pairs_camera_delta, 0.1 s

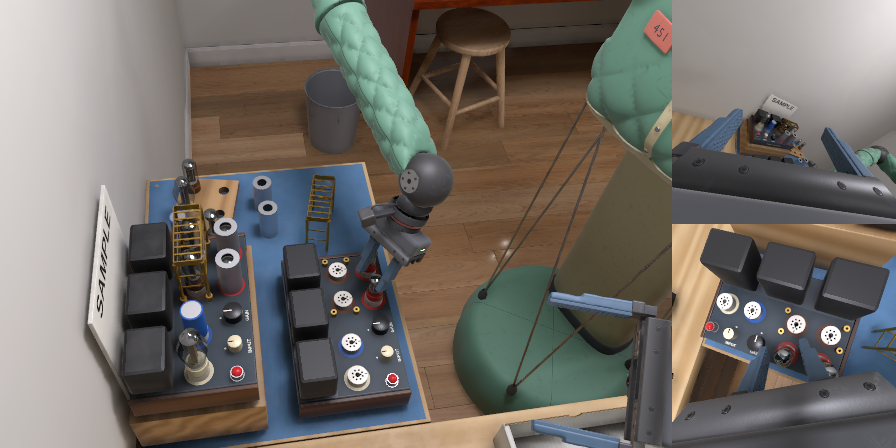R 66 91 1117, -38 77 51, -64 -61 46, 42. L 208 132 601, -96 -16 22, 21 -95 25, 110. Base. Camera 1061, 4 -62 -78

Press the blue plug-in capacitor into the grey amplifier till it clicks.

R: position x=-28 y=-30 z=-18 rotation rx=-1.4 ry=+7.3 rz=+2.8 grip=+7 | L: position x=+1 y=+0 z=+0 rotation rx=-0.1 ry=+0.0 rz=+0.0 | base forward=+0 left=+0 turn_left=+0.0
